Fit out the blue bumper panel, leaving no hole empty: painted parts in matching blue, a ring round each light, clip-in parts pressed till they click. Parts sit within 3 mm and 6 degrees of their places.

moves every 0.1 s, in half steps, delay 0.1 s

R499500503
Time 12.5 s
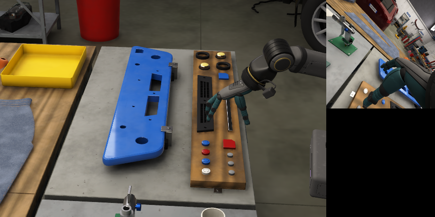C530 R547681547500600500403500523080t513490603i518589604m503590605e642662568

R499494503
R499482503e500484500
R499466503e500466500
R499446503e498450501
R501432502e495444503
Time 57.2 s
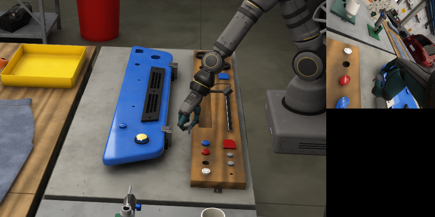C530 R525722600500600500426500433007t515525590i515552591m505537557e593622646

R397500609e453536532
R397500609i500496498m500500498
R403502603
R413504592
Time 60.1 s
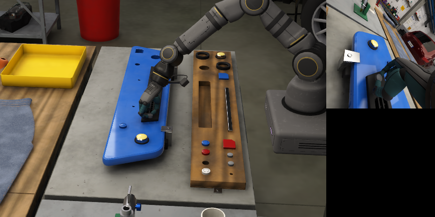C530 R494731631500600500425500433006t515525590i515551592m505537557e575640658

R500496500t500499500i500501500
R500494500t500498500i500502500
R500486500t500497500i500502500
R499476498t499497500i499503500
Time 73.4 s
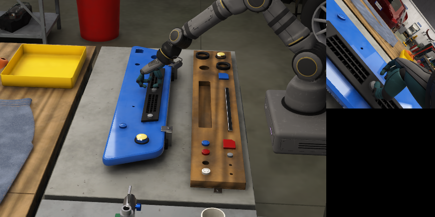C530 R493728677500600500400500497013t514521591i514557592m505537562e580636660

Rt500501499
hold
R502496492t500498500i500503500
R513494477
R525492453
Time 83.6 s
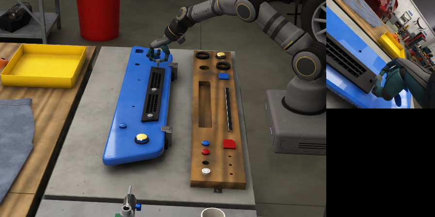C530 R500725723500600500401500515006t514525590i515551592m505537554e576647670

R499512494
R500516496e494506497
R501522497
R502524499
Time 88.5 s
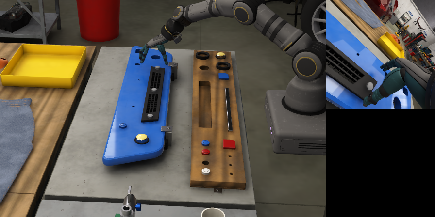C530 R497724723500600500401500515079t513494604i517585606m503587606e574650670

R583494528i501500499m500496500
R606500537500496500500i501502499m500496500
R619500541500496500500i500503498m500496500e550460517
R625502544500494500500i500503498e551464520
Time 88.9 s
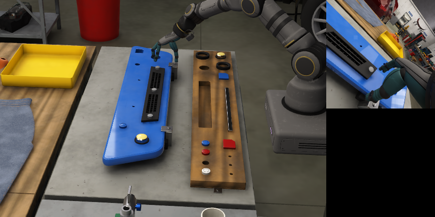C530 R508723727500600500401500514070t513499604i518579607m504583605e580644672

R628502545i500503498e551470520
R631502546499494498500t500504501i500506499
R631502546t500513501i500499500m500496500
R630500544499494498500t500499500i500502499m500499500
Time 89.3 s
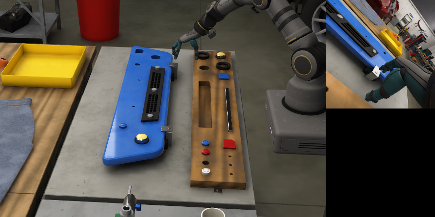C530 R530723735500600500401500511068t513501605i517582607m504581605e588639675

R628502545500494500500i500500499
R628506545500494500500i500500499
R625512544500494500500m500501500
R614524539
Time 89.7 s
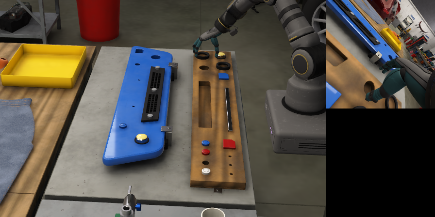C530 R551724742500600500400500507068t513499605i517580606m504579605e596637679

R597534533
R567540523
R539540513
R516530505
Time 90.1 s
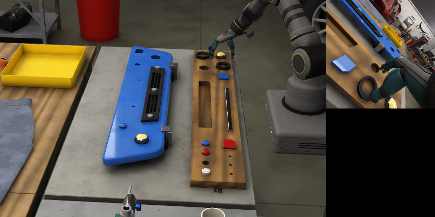C530 R565729747500600500400500506068t513499605i517580606m504580606e602639684

hold
hold
hold
hold
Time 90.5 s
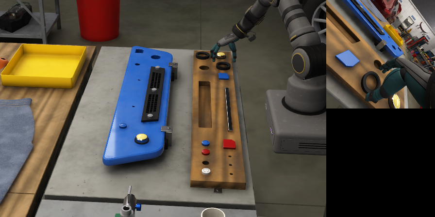C530 R567732748500600500400500506068t513499605i517580606m504580606e602641686

R499506498
R498512496500498500500
R498522496
R498528496
R497526499
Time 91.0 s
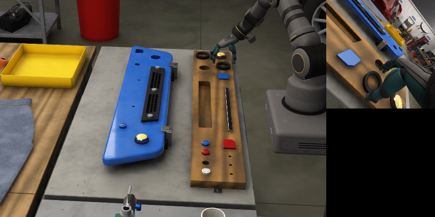C530 R567734747500600500400500505068t513499605i517580606m504580605e602641686

R498520501
hold
hold
hold
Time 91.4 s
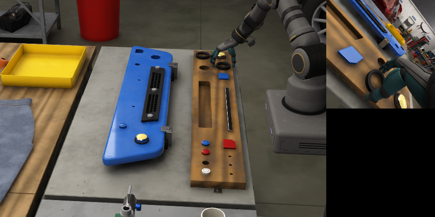C530 R567737747500600500400500505068t513499605i517580606m504580605e602643688

hold
Rt500505500i500497500m500495500
hold
Rt500505500i500497500m500495500
Rt500505500i500497500m500495500
Rt500505500i500497500m500495500
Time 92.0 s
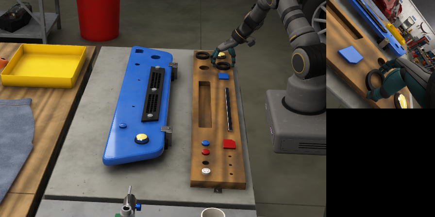C530 R567737747500600500400500505060t513503605i517577606m504575606e602643688

Rt500504500i500497500m500495500
Rt499499500i500497500m500500499
Ri500497500
Ri500497500
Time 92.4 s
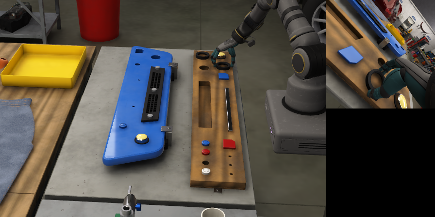C530 R567737747500600500400500505055t513505605i517573606m504572605e602643688

Ri500497500
Rt500505500i500499500m500499500
Rt501510500i500497500m500497500
Rt501514500i500494500m500496500
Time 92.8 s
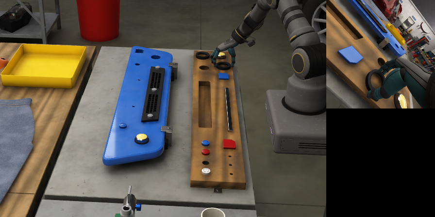C530 R567737747500600500400500505054t512505605i517572606m504572605e602643688

Rm500496500
R499494498t501512499i500492499m500494500
R499484498
R498464496
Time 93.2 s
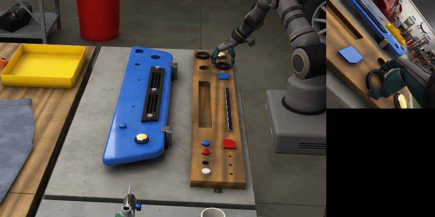C530 R567737747500600500400500505052t513507605i518572605m504572605e602643688

R496442493
R485428472
R467430438
R448444403
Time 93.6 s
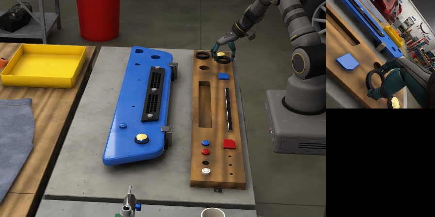C530 R566729745500600500400500505052t513507605i518571605m503571605e603639684

R434466381
R431484369
R429494366
R428498364
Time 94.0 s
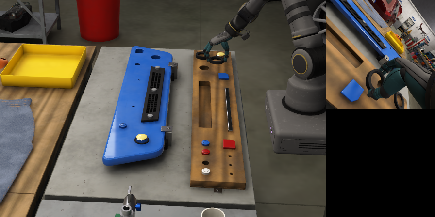C530 R556723727500600500400500505052t513507605i518571605m503571605e602629673

R428498364
R430500365
R430500365
R430500365
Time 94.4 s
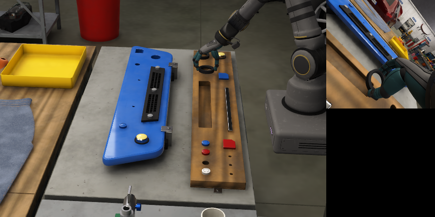C530 R545723706500600500400500505052t513507605i518571605m503571605e603623662

R429500366
R428500364
R429500366
R430500365
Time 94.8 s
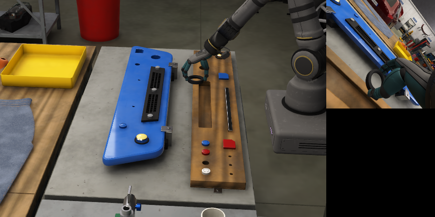C530 R534723685500600500400500505052t513507605i518571605m503571605e603620654

R430498365
R429498366
R428498364
R428498364
